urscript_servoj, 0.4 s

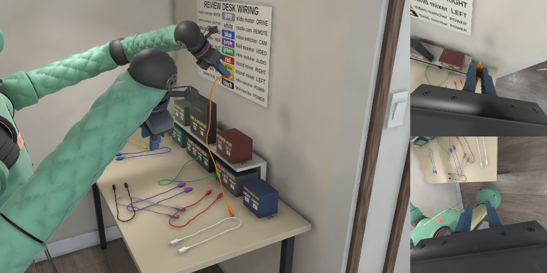R joints 120 100 -82 117 -48 105 -154, 437 -566 546, 8 52 -85, 16 -85 -50, 30. L joints 103 11 -79 90 -123 97 79, 853 -156 562, 71 7 -71, 10 -100 0, 12. Torso joints 711. Base. Camera 199 -1352 890, 40 83 -39, 90 -44 -1
servoj([2.0903, 1.7419, -1.4382, 2.0469, -0.8449, 1.8386, -2.6908]) # right
rq_move(186) # right
servoj([1.8010, 0.1956, -1.3734, 1.5749, -2.1387, 1.6977, 1.3774]) # left
rq_move(227) # left
set_torso([0.711])
set_base([0.000, 0.000, 0.0000])

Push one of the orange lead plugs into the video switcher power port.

rq_move(241) # left
set_base([0.000, 0.000, -0.0003])
